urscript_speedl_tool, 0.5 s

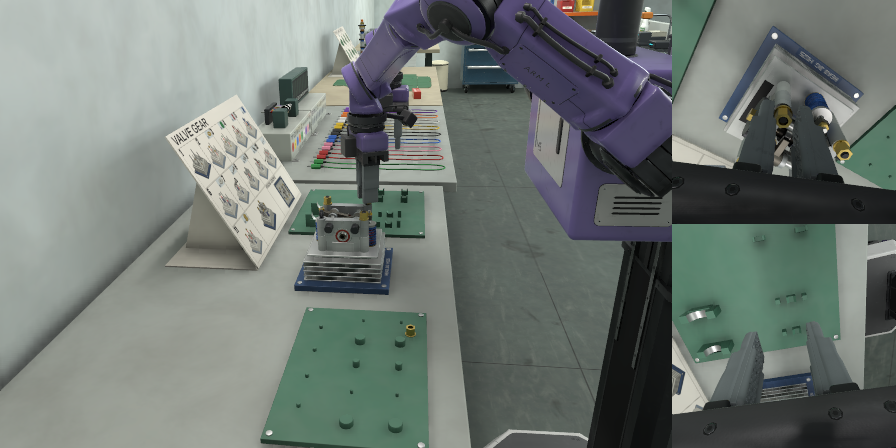R 102 322 1214, 0 100 1, 99 0 -14, 40. L 49 358 985, 0 100 0, 27 0 -96, 19. Base. Camera 496, -1 39 92, 100 3 0

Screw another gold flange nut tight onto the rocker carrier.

speedl(in_tool([0.000, 0.000, 0.000, 0.00, 0.00, 0.00]), a=5) # right
rq_move(147) # right
speedl(in_tool([0.000, 0.000, -0.001, 0.00, 0.00, -1.15]), a=5) # left
rq_move(203) # left
set_base([0.000, 0.000, 0.000])
